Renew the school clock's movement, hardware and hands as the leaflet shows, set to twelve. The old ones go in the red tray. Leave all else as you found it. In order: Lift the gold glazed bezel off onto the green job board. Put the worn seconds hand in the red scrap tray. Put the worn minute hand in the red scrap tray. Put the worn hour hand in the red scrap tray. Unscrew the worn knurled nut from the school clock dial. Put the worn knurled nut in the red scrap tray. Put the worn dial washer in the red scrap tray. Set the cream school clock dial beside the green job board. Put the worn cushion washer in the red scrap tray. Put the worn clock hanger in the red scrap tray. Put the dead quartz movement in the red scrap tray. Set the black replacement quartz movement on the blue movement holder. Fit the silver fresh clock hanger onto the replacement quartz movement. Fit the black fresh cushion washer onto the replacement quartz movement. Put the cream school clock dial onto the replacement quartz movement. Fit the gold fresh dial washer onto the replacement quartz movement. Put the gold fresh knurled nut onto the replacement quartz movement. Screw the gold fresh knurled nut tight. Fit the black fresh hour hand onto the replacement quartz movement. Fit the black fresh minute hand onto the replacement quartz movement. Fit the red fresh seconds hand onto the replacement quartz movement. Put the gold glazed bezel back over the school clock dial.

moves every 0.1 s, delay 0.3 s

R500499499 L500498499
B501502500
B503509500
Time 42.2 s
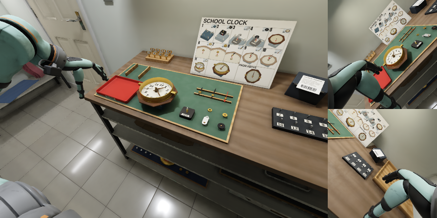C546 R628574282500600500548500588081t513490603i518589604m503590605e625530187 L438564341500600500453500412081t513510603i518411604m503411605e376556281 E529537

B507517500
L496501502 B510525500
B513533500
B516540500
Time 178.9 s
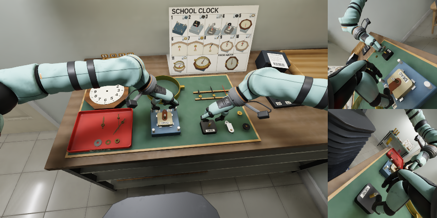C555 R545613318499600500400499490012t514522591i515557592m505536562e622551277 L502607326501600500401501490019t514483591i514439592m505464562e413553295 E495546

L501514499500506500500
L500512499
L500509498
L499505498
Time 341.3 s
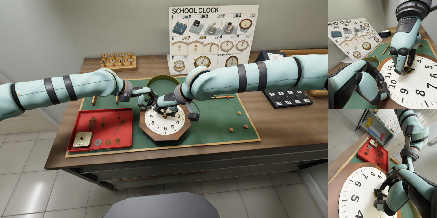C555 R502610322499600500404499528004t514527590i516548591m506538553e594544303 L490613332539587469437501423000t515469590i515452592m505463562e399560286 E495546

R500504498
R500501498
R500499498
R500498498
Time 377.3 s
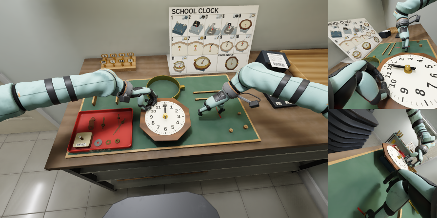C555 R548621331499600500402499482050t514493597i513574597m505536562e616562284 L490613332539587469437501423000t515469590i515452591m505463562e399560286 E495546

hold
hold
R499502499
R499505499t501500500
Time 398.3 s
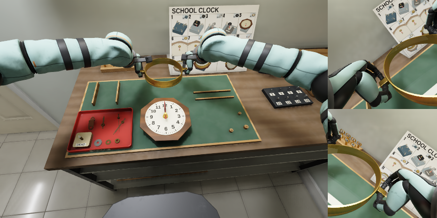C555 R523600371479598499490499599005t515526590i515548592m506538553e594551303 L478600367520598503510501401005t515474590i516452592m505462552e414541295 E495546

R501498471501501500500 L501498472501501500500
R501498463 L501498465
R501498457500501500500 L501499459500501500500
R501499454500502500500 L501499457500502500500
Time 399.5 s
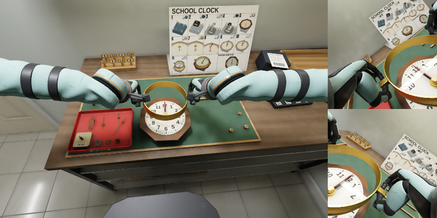C555 R525600331478598503494495600005t515526590i515548592m506538553e609548293 L480600329521598505506504400005t515474590i516452592m505462552e401538289 E495546

R499515497 L500515497
R499513499 L500513499
R500507498 L500507499
hold
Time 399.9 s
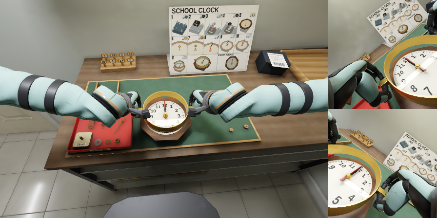C555 R525604323478598503495496600005t515526590i515548592m506538553e610551292 L480604321520598505505504400005t515474590i516452592m505462552e401540289 E495546

hold
R499498499
hold
R499500499501500499500 L500501499
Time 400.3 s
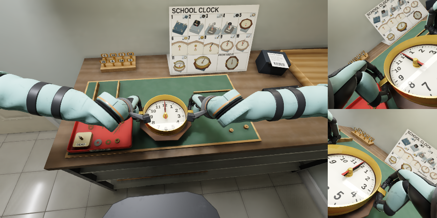C555 R525608323478598502495496600005t515526590i515548592m506538553e610554291 L480608321520598505505504400005t515474590i516452592m505462552e402543289 E495546

R499502498 L500503498501500499500
R499503498 L500503498
R499503499 L500503498
R500503499 L500503499
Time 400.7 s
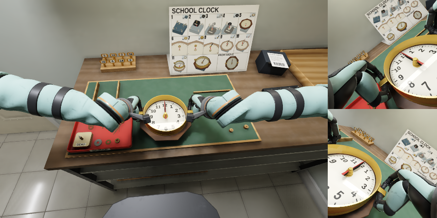C555 R525609323479598503495496600005t515526590i515548592m506538553e609554292 L480609321520598505505504400005t515474590i516452592m505462552e402544289 E495546

R500504499 L500504499
hold
L500502499
R499499499 L500499499
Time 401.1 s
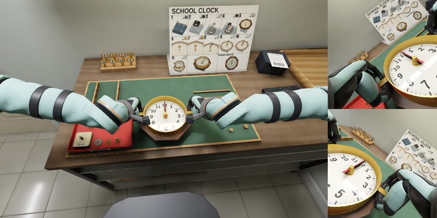C555 R525610323479598504495495600005t515526590i515549592m506538553e609555292 L480610321521598506505505400005t515474590i516452592m505462552e401545290 E495546

R500497499 L500497499
R500497499
hold
hold
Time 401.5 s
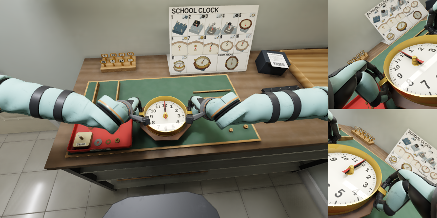C555 R525610323479598503495496600005t515526590i515549592m506538553e609556292 L480610321521598506505505400005t515474590i516452592m505462552e401545289 E495546

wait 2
R499497499 L500497498
Rt501506498i502492495
R499497498
R499498498
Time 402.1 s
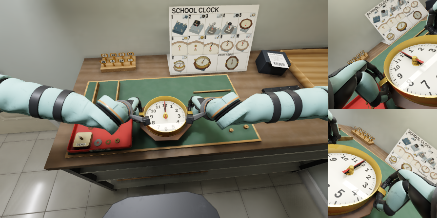C555 R525610323479598503495496600005t515526590i515549592m506538553e609555292 L480610321521598506505505400005t515474590i516452592m505462552e401545289 E495546

hold
Rt500505498i500495497 Lt500496498i501506496
Rt500502499i500498499 L501498499t500499499i500502499
Rt500499500i500501500 Lt500501500i500499500
Rt500498500 Lt500502500
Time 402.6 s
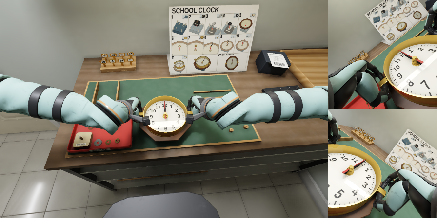C555 R525610323479598503495496600005t515526590i516548592m506538553e609555292 L480610321521598506505505400005t515474590i516452592m505462552e401545289 E495546

Rt500497500i500502500 Lt500502500i500498500
Rt500497500i500502500 Lt500503500i500498500
Rt500495500i500507499m500500501 Lt500505500i499493499m500500502
Ri499508499m500499504 Lt500505500i499492499m500501505
Rt500498500m500498506 Lt500502500
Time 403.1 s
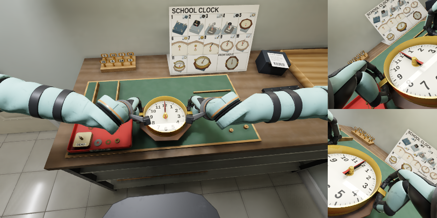C555 R525609323479598503495496600008t514524590i516550592m506538553e609555292 L480610321521598506505505400008t514476590i516450592m505462552e401545289 E495546

Rm500499506 Lm500500505
R501498499i499501500m499500505 L499498499m500500505
R505495500 L494495498m500500505
R511491500m500500502 L488491498
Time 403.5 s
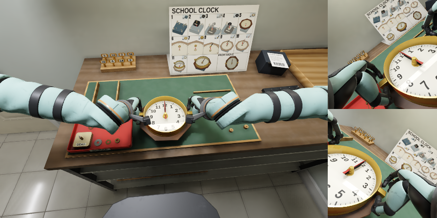C555 R525609323479598503495496600015t514519590i515558591m506537557e609555292 L480610321521598506505505400016t514481590i515442591m505463556e401545289 E495546

R516484501 L483484498
R520477504t499497500i499503500m500500501 L479477500t499503500i499497500
R525474511t499493500i499507500 L472475507t499507500i499493500e478476479
R528475518t499494500 L468475513
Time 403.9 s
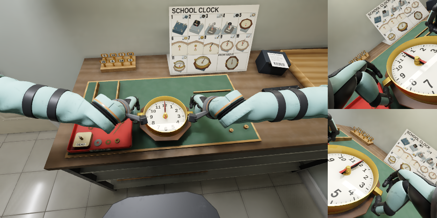C555 R528608323479598503495496600016t514520590i514559591m505537561e611553290 L478608320521598506505505400016t514480590i514441591m505463562e399543287 E495546

R524480518 L473480512
R517486513 L481487509
R508492506 L490493505
R502497501
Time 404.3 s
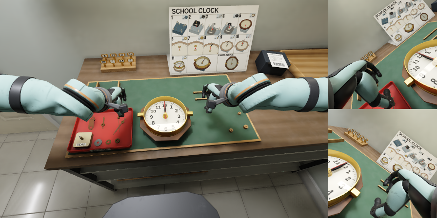C555 R538598329479598503495496600024t513514590i513564591m505536562e619543282 L466598324521598506505505400024t513486590i514436591m505463562e389534278 E495546

L499498499
hold
hold
hold
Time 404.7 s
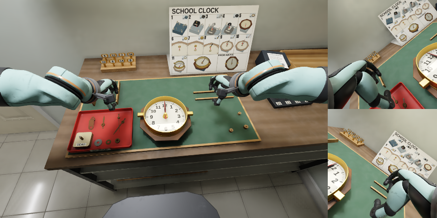C555 R543595332479598503495496600025t513513590i513566591m505537562e621540278 L461595327521598506505505400026t513487590i513434591m505463562e386532274 E495546

R500499499
hold
R500499499 L500499499
hold
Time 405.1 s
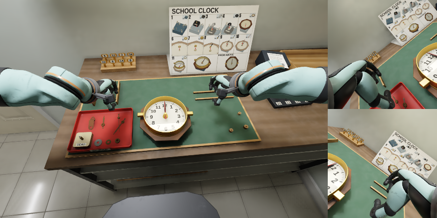C555 R543595332479598503495496600025t513513590i513566591m505537562e621540278 L461595326521598506505505400026t513487590i513434591m505463562e386532274 E495546

hold
hold
hold
hold
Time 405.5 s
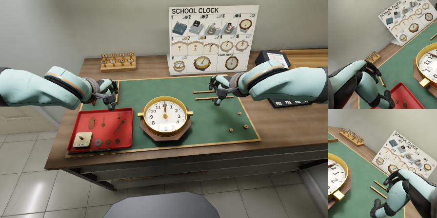C555 R543595332479598503495496600025t513513590i513566591m505537562e621540278 L461595326521598506505505400026t513487590i513434591m505463562e386532274 E495546

done
